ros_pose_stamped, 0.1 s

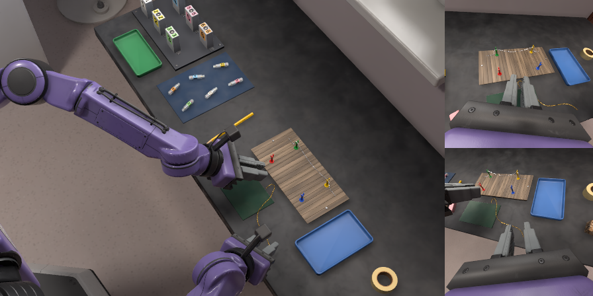R 534 -375 829, 71 19 -68, 26 -96 0, 24. L 637 -231 828, 71 -36 -60, -45 -89 0, 13. Camera 179 -735 2010, 31 43 -85, 79 -62 -3
right_pose: {position: {x: 0.5345, y: -0.3745, z: 0.8291}, orientation: {x: -0.908, y: -0.122, z: -0.397, w: 0.053}}
right_gripper: {position: 0.0240}
left_pose: {position: {x: 0.6373, y: -0.2308, z: 0.8278}, orientation: {x: 0.870, y: -0.208, z: 0.434, w: 0.103}}
left_gripper: {position: 0.0131}

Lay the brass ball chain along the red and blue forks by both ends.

right_pose: {position: {x: 0.5410, y: -0.3751, z: 0.8111}, orientation: {x: -0.909, y: -0.118, z: -0.397, w: 0.052}}
right_gripper: {position: 0.0215}
left_pose: {position: {x: 0.6504, y: -0.2440, z: 0.8050}, orientation: {x: 0.865, y: -0.214, z: 0.440, w: 0.112}}
left_gripper: {position: 0.0085}
